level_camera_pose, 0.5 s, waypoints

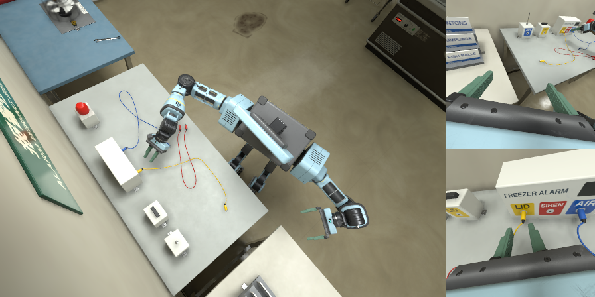R -229 1251 507, -48 63 -61, -79 0 61, 32. L 548 1131 159, -84 53 -11, -13 0 99, 110. Base. Camera 2186, 12 90 42, 99 -13 0
R443813377452563439421500561032 L637783290416553489487500599110 B500500500

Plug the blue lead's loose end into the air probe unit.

R445813397494565424400500507032
